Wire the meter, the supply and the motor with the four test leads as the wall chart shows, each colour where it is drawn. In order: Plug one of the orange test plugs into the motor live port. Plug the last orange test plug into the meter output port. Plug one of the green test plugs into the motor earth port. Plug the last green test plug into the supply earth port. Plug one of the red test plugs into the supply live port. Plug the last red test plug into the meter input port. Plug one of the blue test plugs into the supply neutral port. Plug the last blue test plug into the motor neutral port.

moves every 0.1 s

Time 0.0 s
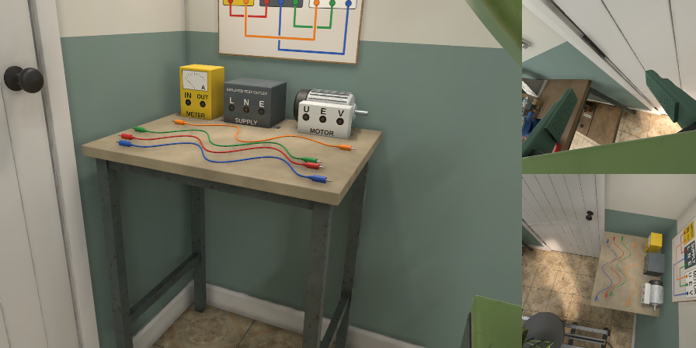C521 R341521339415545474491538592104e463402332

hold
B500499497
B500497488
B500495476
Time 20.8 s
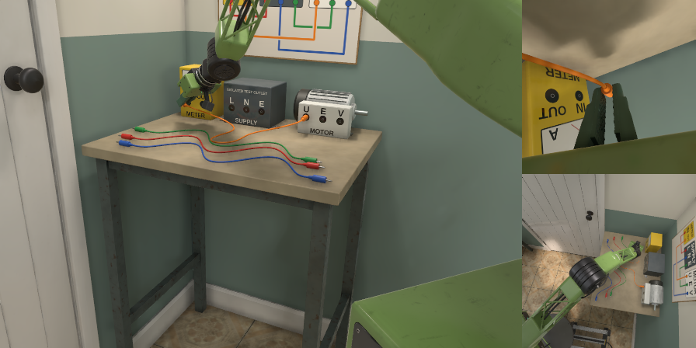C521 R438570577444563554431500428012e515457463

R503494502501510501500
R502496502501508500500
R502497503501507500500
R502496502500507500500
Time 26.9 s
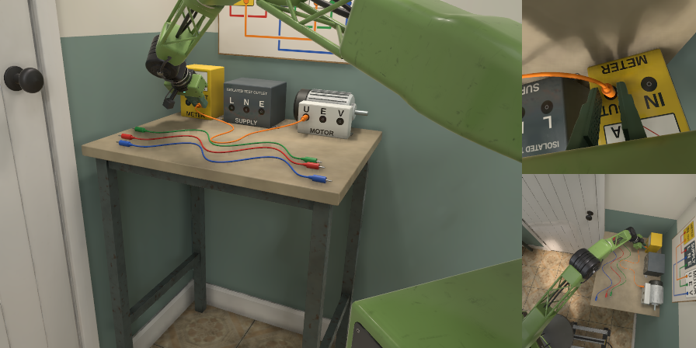C521 R454574590530567568408500540024e493480462

hold
hold
hold
R499491497
R500482493500501500500
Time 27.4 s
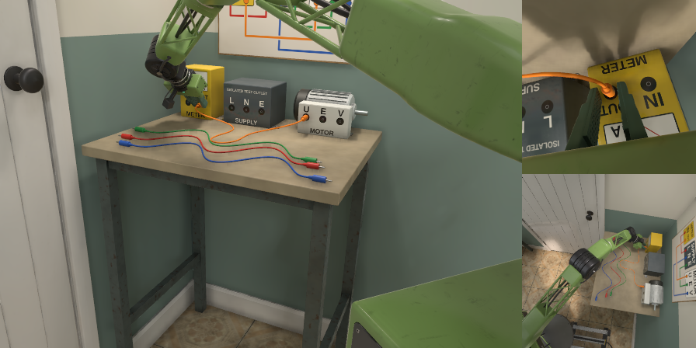C521 R454573590530567568408500540024e493479461

R509478482501507499500
R521482471502513499500
R529488465502517499500
R534491463502519498500
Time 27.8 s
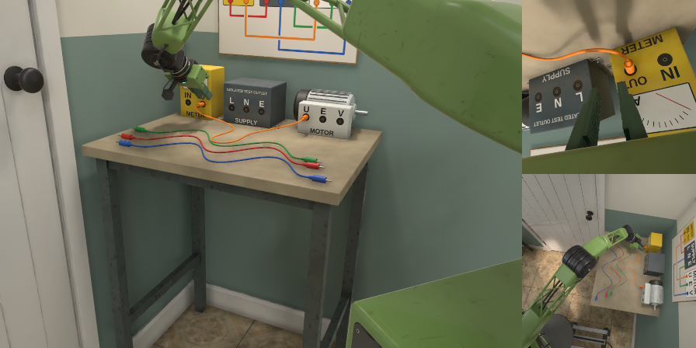C521 R460565581539565565414499552024e493467456

R534496463502520498500
R534497462502520498500
R534497462501520498500
R535499462500520498500
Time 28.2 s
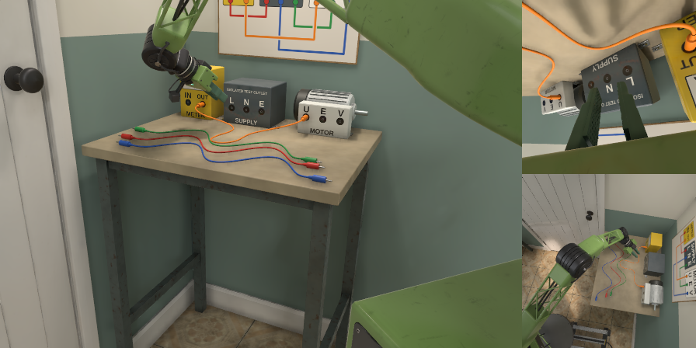C521 R475563562559562552435499576024e494459452

R535500461500520498500
R534500461500521498500
R534501461500521498500
R534503461500520498500
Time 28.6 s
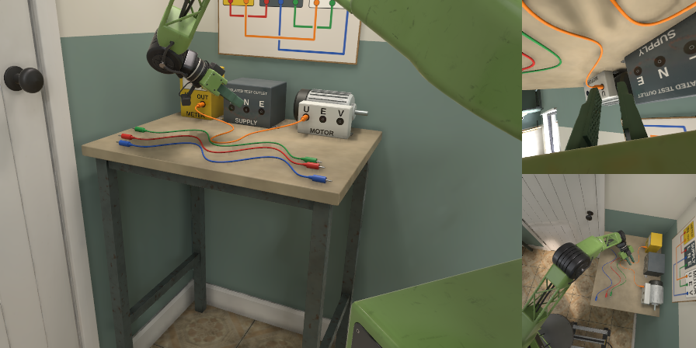C521 R490563545573560532460500592024e496454450

R534503460500520499500
R533503460500521500500
R533504460499521500500
R533506460499521500500
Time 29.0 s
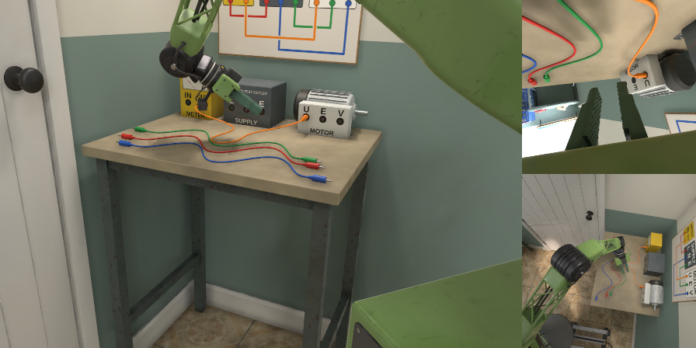C521 R503565527580559510488499599024e501449450

R533507461499520500500
R532507461499520500500
R531509460499521501500
R532510460500521501500
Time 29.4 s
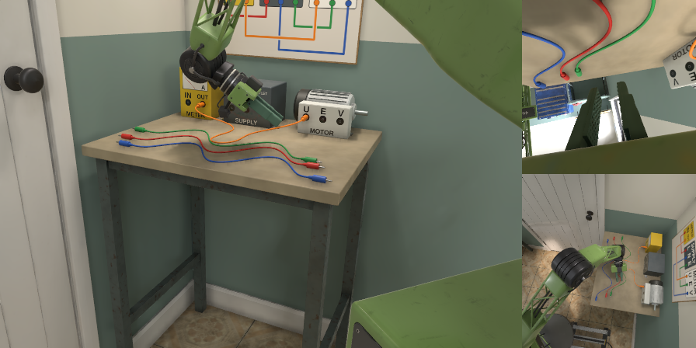C521 R517568510579560486517500599024e508445451

R530509462500519501500
R527508465500518502500
R521507474500514502500
R514505483499509501500
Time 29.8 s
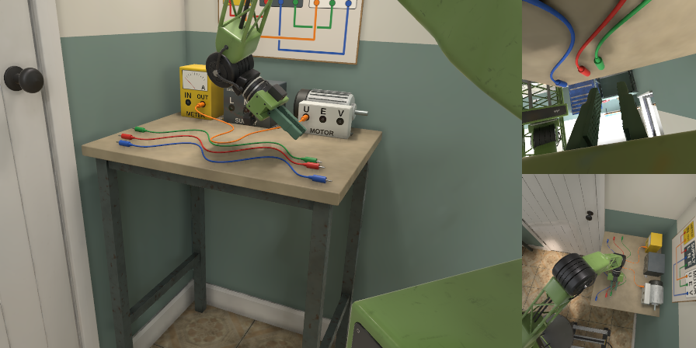C521 R528571495572562468541499591024e516441453

R506503492499505500500
R502501497
hold
hold
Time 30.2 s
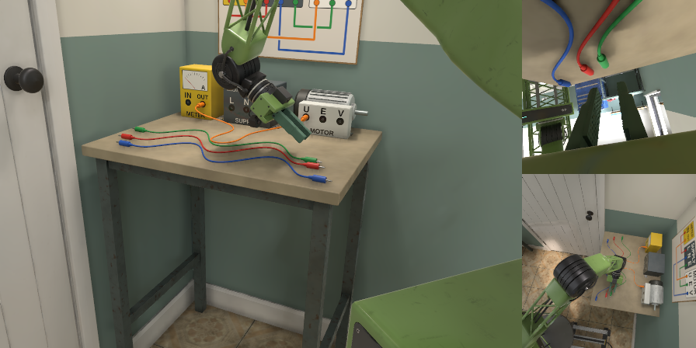C521 R529572493571561465545500589024e517441454

R504507498501500502500
R508515495502500504500
R509521495502500504500
R508524496502500504500
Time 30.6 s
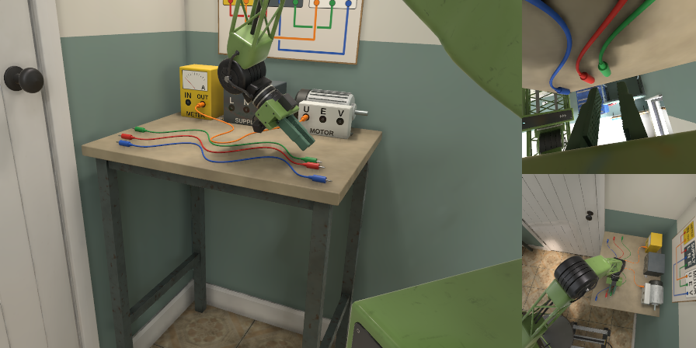C521 R532577491568565466545500589024e519441455

R505521498
R502514499
R499508500
hold
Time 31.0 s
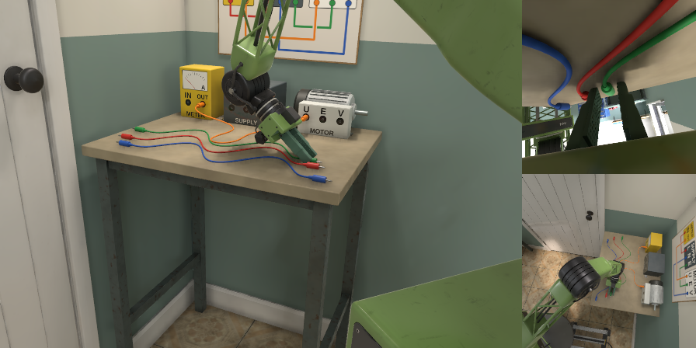C521 R533584490567567467545500589024e518444457

hold
R500500500500500500476
hold
hold
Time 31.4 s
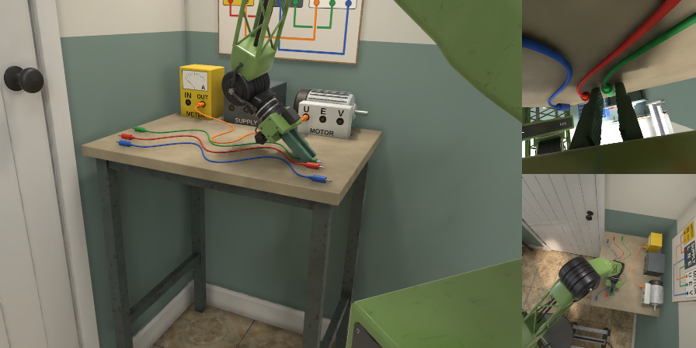C521 R533584490567567467545500589013e518444457

hold
hold
hold
hold
hold
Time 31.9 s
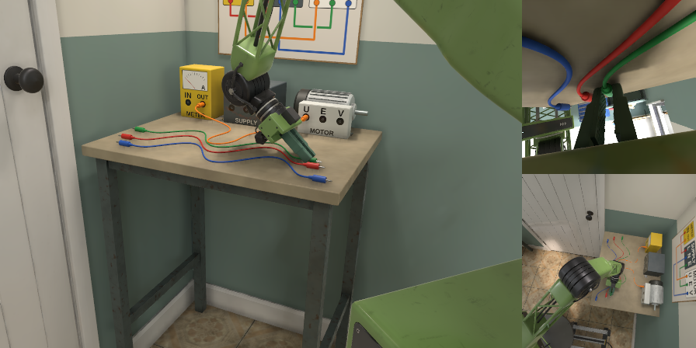C521 R533584490567567467545500589012e518444457

R500490500
R501481502500498500500
R502476508500492499500
R503477516499486498500
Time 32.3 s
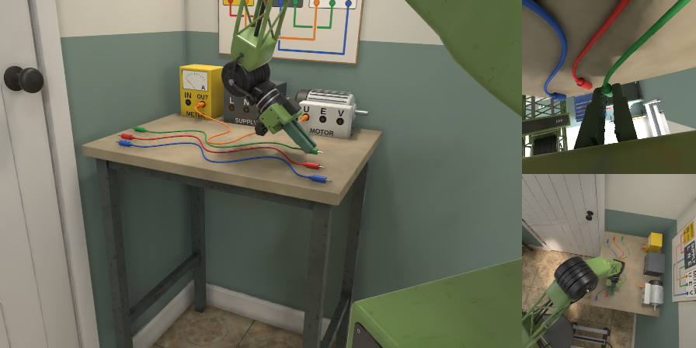C521 R533579491567567469542500591012e519440454

R504481521499483497500
R505485522499481497500
R504489522500480497500
R503489522500480497500
